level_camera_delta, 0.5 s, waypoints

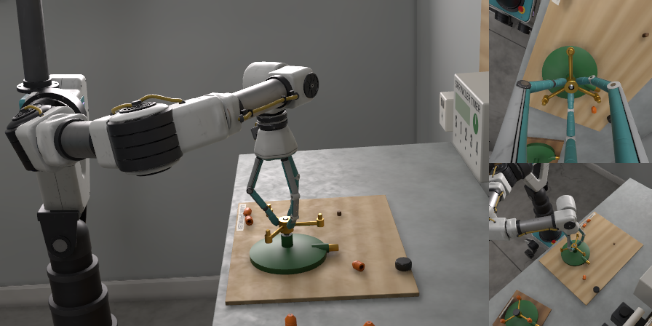R 31 628 1343, 5 100 0, 100 -5 -7, 23, tips 0 -16 198, 15 10 199, -17 11 199. Base. Camera 718, -3 35 94, 100 8 0

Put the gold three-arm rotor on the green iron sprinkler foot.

R500511500500500500498t500519494i462485482m539482481 B500500500
